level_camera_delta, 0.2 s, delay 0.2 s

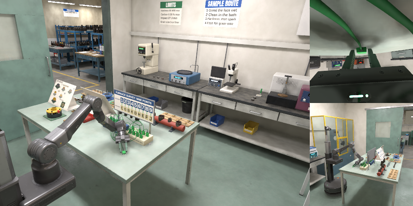R -210 930 1334, 20 57 -80, 97 0 24, 34. Base. Camera 948, 1 36 93, 100 -4 0

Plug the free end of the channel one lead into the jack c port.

R500498500500500500466
